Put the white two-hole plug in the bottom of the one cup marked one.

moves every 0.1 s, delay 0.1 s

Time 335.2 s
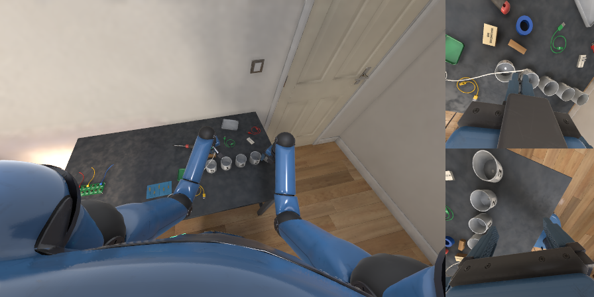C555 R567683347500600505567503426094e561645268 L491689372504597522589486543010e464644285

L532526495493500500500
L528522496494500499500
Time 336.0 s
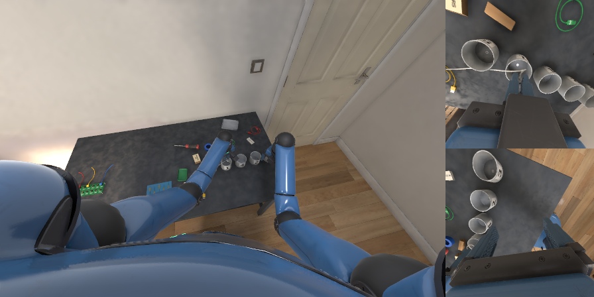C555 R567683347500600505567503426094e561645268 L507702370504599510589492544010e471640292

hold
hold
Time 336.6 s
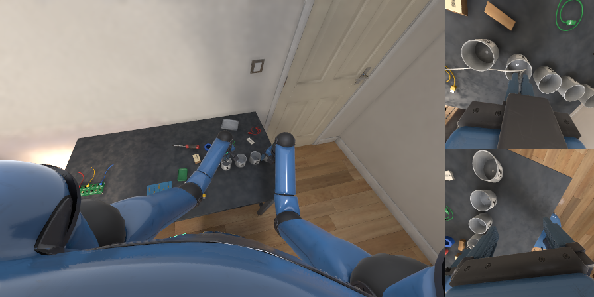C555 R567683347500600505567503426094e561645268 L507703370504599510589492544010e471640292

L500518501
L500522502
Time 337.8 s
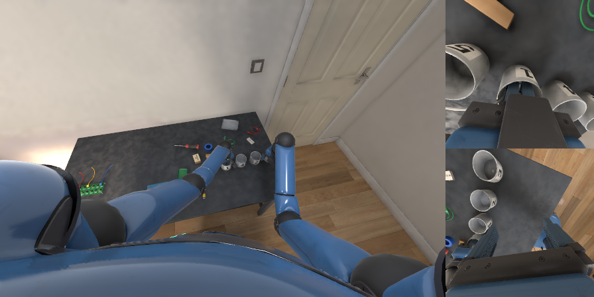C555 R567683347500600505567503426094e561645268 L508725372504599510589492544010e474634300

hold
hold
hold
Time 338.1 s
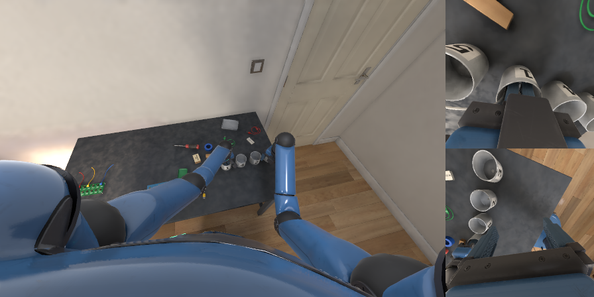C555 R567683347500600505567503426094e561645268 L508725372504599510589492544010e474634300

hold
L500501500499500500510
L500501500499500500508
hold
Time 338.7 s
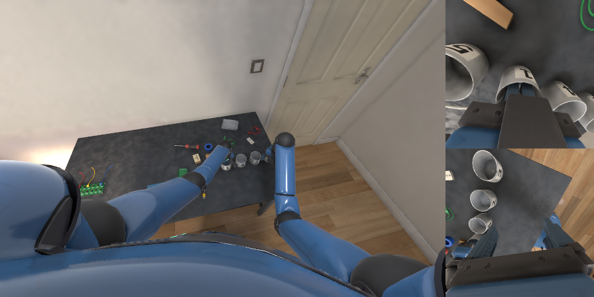C555 R567683347500600505567503426094e561645268 L508725372504600509589492544017e474634301

hold
L500496500
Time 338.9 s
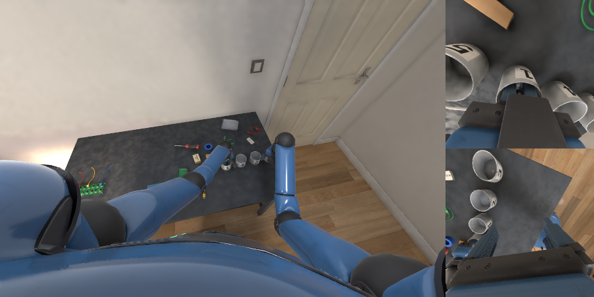C555 R567683347500600505567503426094e561645268 L508725372504600509589492544017e474634301

L500489499
L499479498
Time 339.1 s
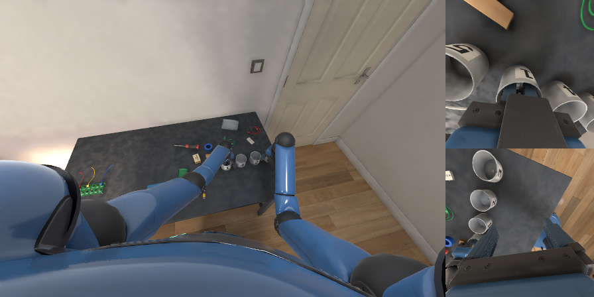C555 R567683347500600505567503426094e561645268 L508724372504600509589492544017e474635299

L498470497
L497464496500499499503
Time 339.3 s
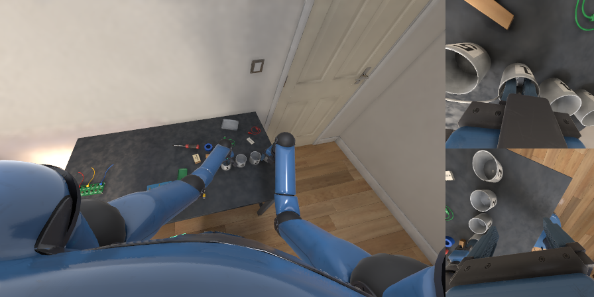C555 R567683347500600505567503426094e560645268 L507718371504600509589492544018e472638296

L497462497501499499500
L495463502504500498521
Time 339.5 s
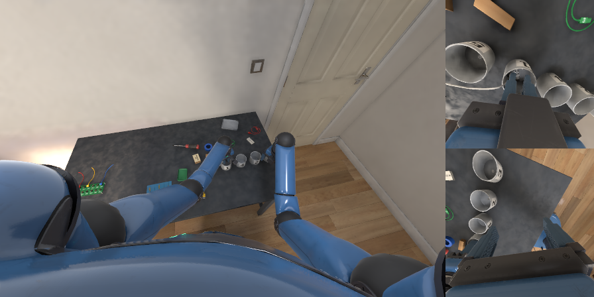C555 R567683347500600505567503426094e561645268 L507710371505599510589491545018e470640293

L491463509510500496500
L489465511513500494519
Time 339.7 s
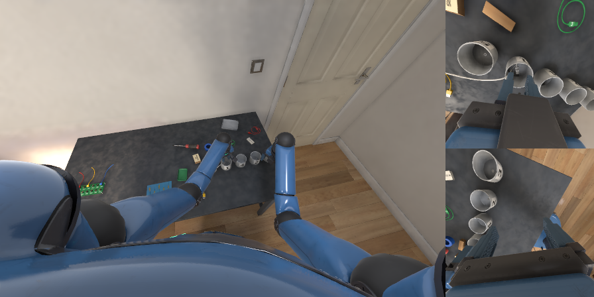C555 R567683347500600505567503426094e560645268 L506702372507599515589487544039e468642289

L488468511513500494500
L490474510511500495507
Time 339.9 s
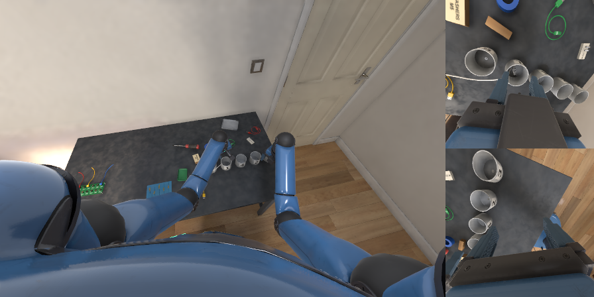C555 R567683347500600505567503426094e560645268 L503694374512596525588478542053e465644285

L493482507508500496500
L496489505505500498500
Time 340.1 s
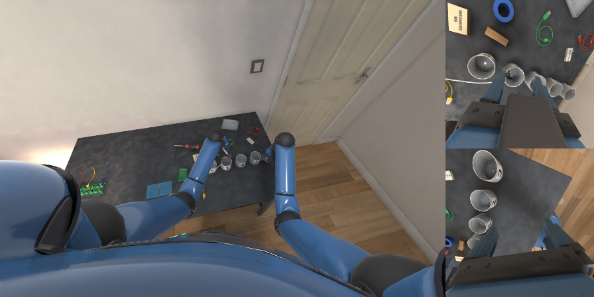C555 R567683347500600505567503426094e561645268 L501689376516593532587472540060e464645283

hold
hold
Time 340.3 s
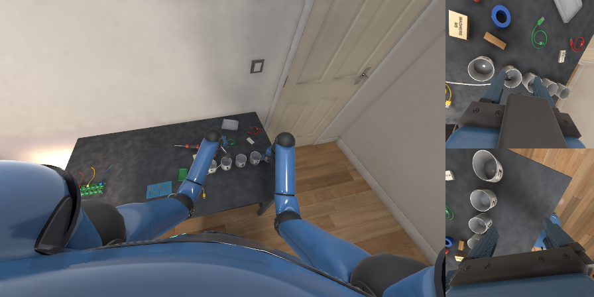C555 R567683347500600505567503426094e561645268 L501687377517592535587470539060e463646283

hold
hold
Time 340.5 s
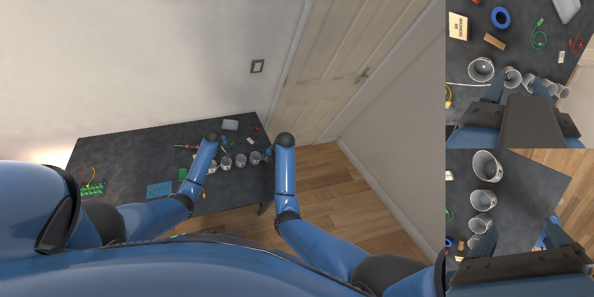C555 R567683347500600505567503426094e560645268 L500687377516592535587470539060e463646283

hold
hold
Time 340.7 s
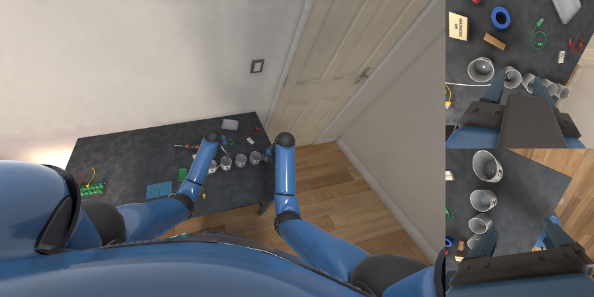C555 R567683347500600505567503426094e561645268 L500687377516592535587470539060e463645283

hold
hold
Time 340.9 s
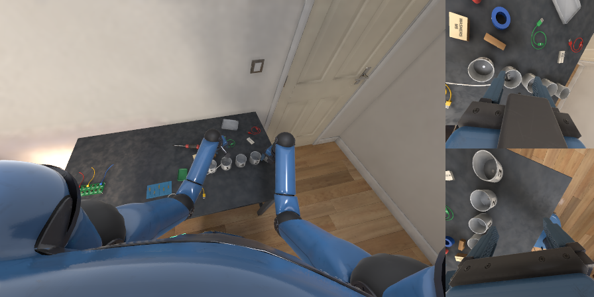C555 R567683347500600505567503426094e561645268 L501687377516592535587470539060e463646283

hold
hold
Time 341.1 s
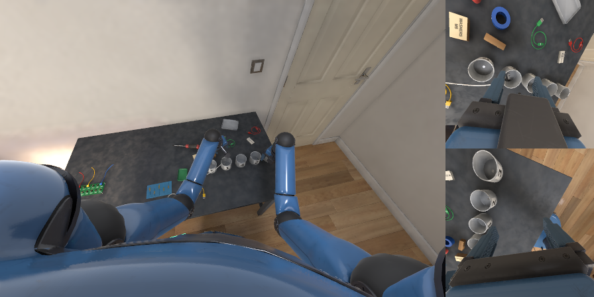C555 R567683347500600505567503426094e560645268 L500687377516592535587470539060e463645283

done
